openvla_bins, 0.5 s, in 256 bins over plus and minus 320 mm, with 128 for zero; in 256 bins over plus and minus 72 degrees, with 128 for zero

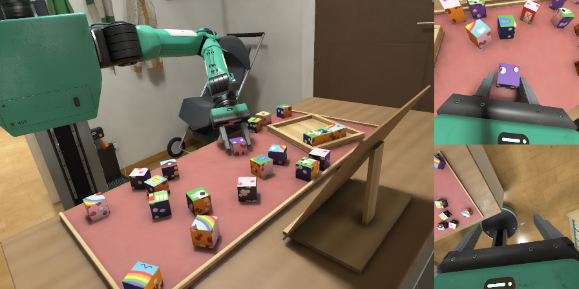R -491 -53 385, 11 91 41, -88 28 -38, 110. L 60 0 857, 23 90 -38, -97 19 -15, 52. Base. Camera 385, -11 -91 -41

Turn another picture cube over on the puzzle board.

128 128 128 128 128 128 255 129 126 125 168 121 134 120 128 128 128
